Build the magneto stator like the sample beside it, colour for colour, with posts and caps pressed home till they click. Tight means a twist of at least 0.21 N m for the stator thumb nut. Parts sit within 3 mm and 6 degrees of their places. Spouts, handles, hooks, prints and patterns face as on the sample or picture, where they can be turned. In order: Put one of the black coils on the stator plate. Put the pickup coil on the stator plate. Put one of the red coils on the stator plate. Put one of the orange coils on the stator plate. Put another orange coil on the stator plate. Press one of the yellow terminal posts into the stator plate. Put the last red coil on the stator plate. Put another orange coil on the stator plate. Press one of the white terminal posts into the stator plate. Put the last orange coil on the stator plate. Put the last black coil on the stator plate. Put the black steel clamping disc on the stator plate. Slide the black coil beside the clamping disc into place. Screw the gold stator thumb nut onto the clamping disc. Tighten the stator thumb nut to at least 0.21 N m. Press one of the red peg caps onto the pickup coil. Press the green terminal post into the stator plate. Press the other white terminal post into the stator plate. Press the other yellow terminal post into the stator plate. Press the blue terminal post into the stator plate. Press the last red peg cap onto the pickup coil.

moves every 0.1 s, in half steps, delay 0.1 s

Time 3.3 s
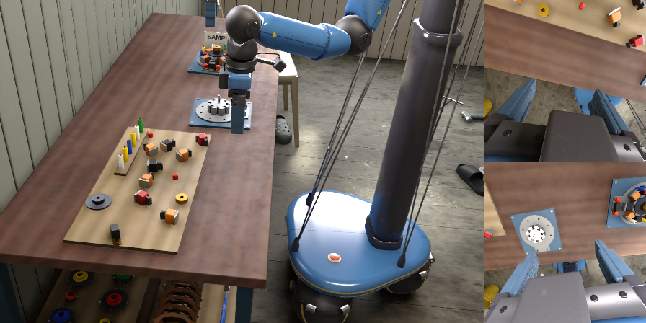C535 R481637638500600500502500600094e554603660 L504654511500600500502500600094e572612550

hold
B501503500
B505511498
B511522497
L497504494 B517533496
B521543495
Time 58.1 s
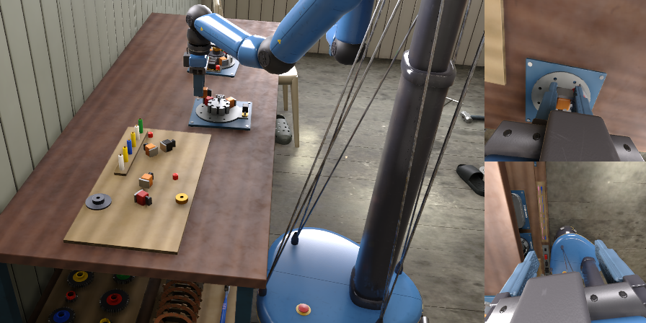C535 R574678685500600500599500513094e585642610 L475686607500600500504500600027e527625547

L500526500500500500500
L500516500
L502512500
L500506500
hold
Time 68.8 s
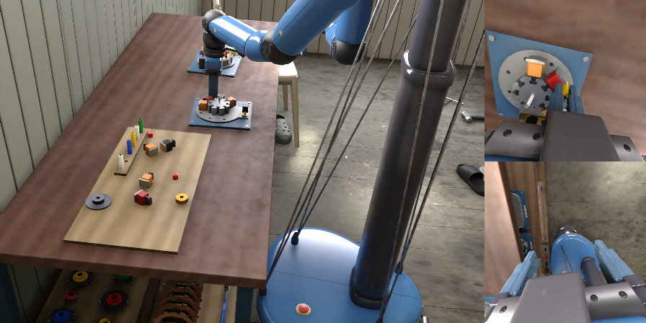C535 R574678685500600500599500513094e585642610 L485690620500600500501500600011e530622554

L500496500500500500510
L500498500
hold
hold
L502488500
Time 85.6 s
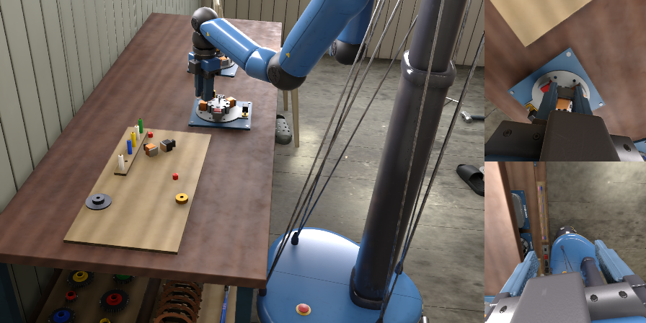C535 R574678685500600500599500513094e585642610 L479685596500600499431501573027e533632538

L500526500
L500516500
L500512498
hold
L500500500
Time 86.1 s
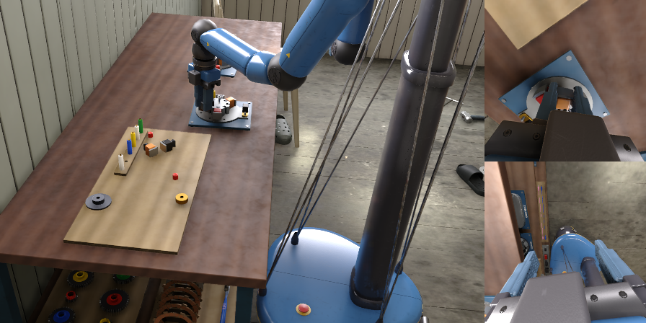C535 R574678685500600500599500513094e585642610 L479691596500600499431500573027e533632538

hold
hold
L500508500
L500518500
L500520500
L500514500500500500510
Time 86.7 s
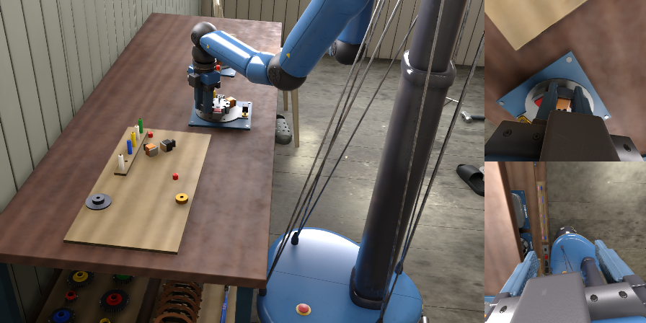C535 R574678685500600500599500513094e585642610 L479694596500600499431501573027e533632538

L500506500500500500507
L500502500
hold
hold
hold
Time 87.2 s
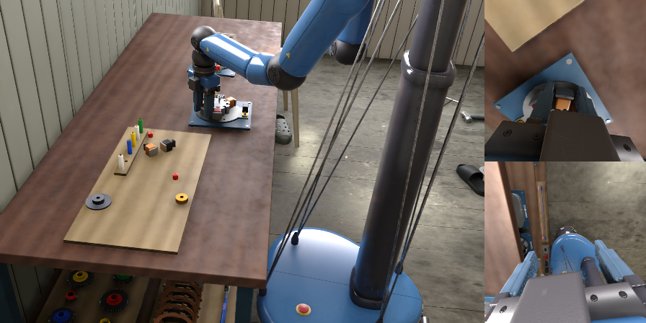C535 R574678685500600500599500513094e585642610 L479695596500600499431501573035e533632538

hold
hold
L500486500
L500472500
L500454500
L497440496500500500492
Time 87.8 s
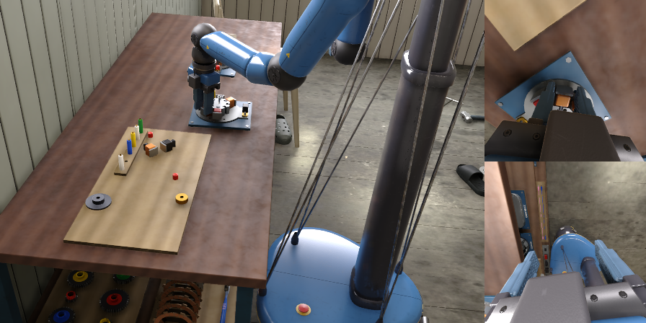C535 R574678685500600500599500513094e585642610 L479691596500600499431500573034e533632538

L484440484
L466452468
L439470448
L418488428500498500500
L409498419
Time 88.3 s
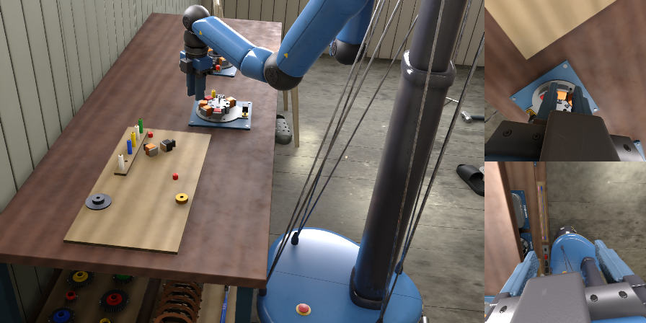C535 R574678685500600500599500513094e585642610 L469679587500600500431500572026e528631535

L408504417
L409508419
L411514421
L420516430
L434516442500498500500
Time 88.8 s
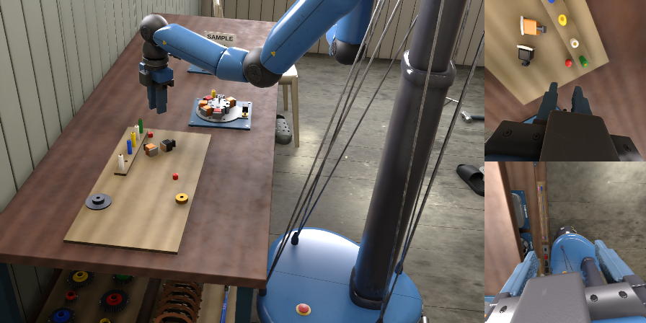C535 R574678685500600500599500513094e585642610 L444681565500600500431500572026e514625529

L455510462
L475506477
L489502489
hold
hold
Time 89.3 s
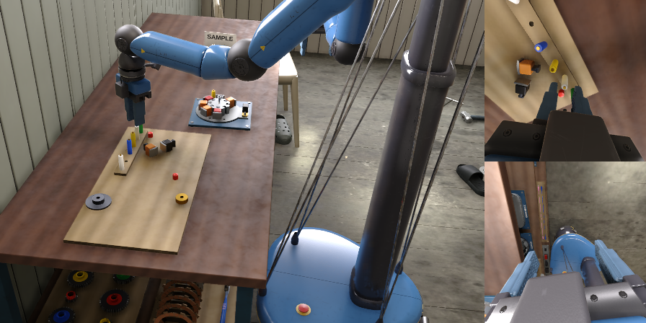C535 R574678685500600500599500513094e585642610 L434683557500600500430500571026e509622528

hold
L502516500
L504530497
L504532497
L502524500
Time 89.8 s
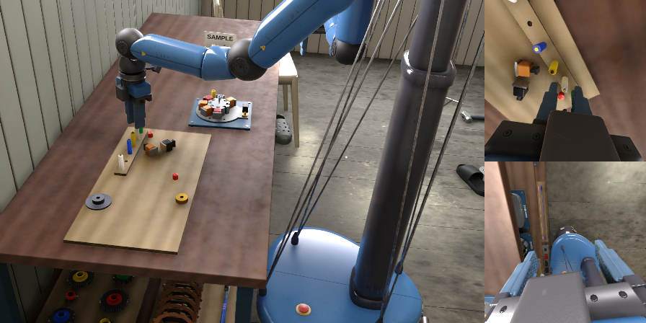C535 R574678685500600500599500513094e585642610 L435688557500600500430500571026e509622528

L500512500
hold
hold
L500500500500500500474
hold
hold
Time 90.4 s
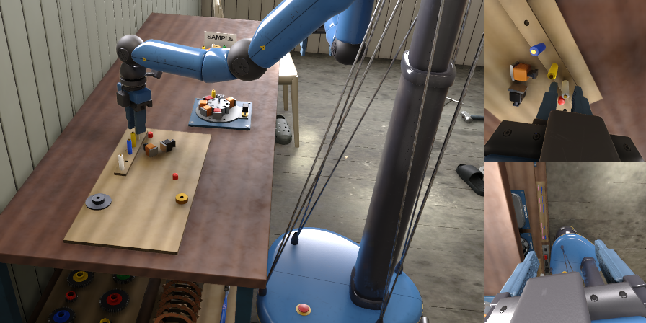C535 R574678685500600500599500513094e585642610 L435690557500600500430500571026e509622528

hold
hold
hold
hold
hold
L500486500
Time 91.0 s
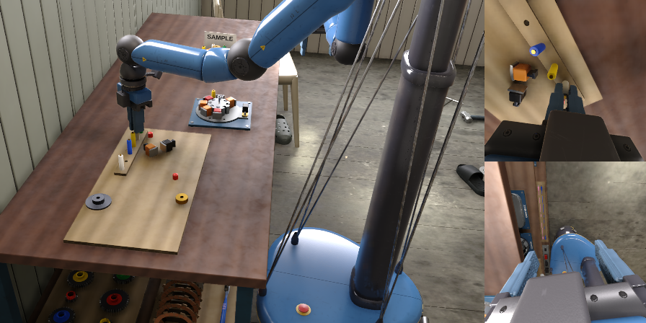C535 R574678685500600500599500513094e585642610 L435690557500600500430500571011e509622528

L500470500
L500452500
L502438502
L514436512
L530446528
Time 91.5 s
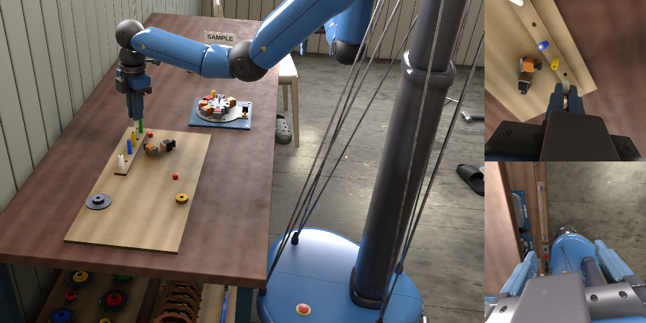C535 R574678685500600500599500513094e585642610 L436677558500600500430500571011e510623528

L553464553
L573478577
L584486588
L588490589
L590494589
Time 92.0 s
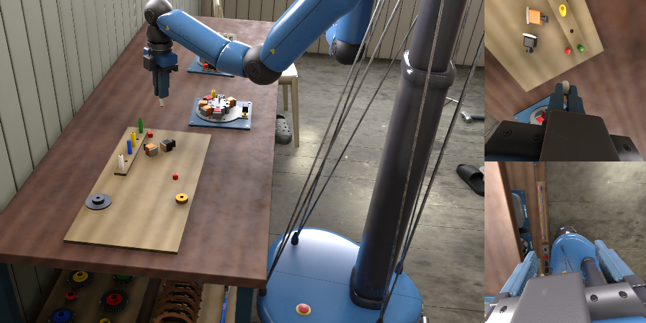C535 R574678685500600500599500513094e585642610 L456670578500600499430500571011e521627535

L589496591
L589500591
L589502591
L589504591
L586504590
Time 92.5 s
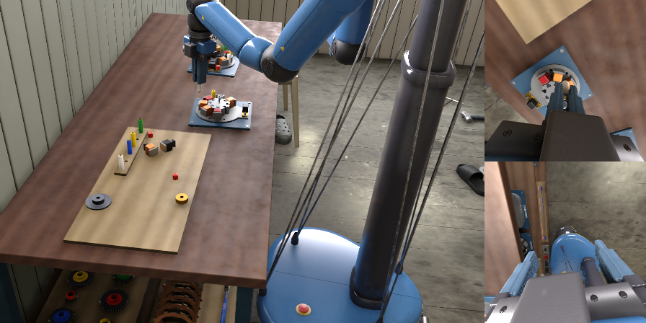C535 R574678685500600500599500513094e585642610 L480670603500600499430501571011e531628544

L577506579
L563508564
L544506545
L526504527
L512502513
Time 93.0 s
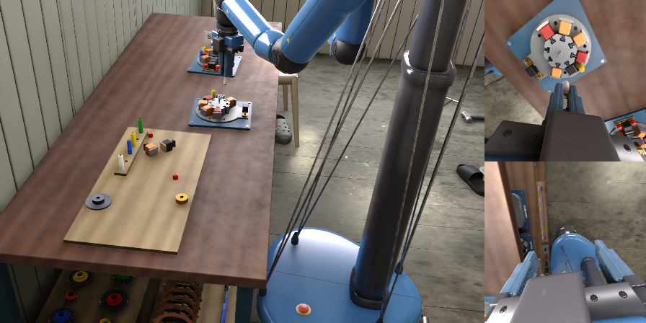C535 R574678685500600500599500513094e585642610 L496672619500600499430500571011e536626551

hold
hold
L500514498
L500532498
L500554498
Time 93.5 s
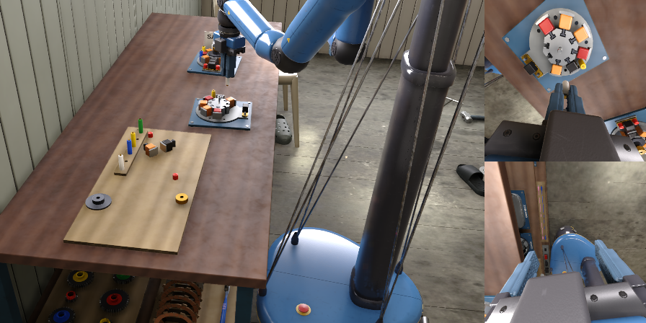C535 R574678685500600500599500513094e585642610 L496675619500600500430501571011e536626551

L500566498
L502558498
L500540500
L500526502
L500516502
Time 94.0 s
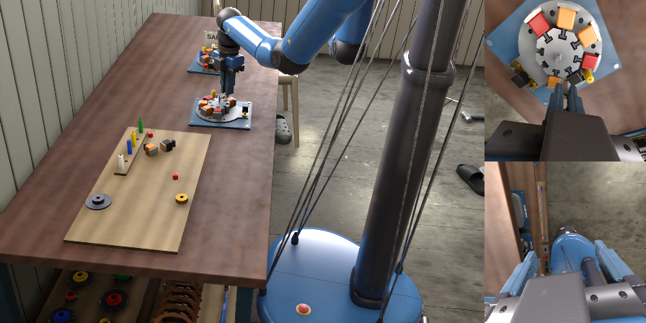C535 R574678685500600500599500513094e585642610 L496689619500600500430501571011e537627551

hold
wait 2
L500506500
L500510500
L500516498
L500520498
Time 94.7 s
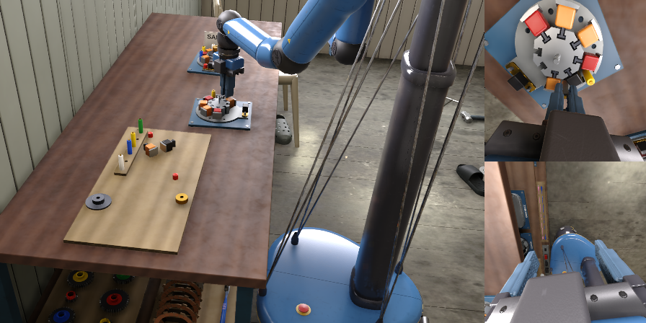C535 R574678685500600500599500513094e585642610 L496690619500600500430500571011e536626551

L500522498
hold
hold
L502514498
L502506498
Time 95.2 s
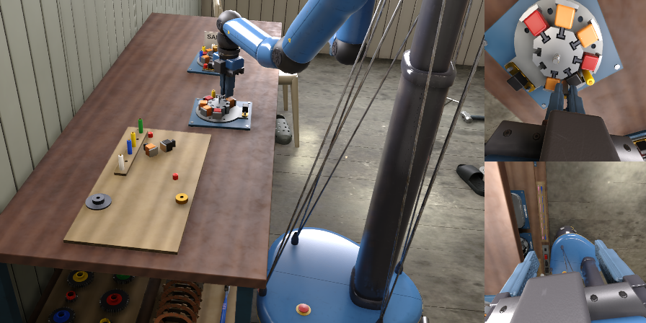C535 R574678685500600500599500513094e585642609 L496690619500600500430500571011e536627551

L502500498
L502494498
L502492498
hold
hold
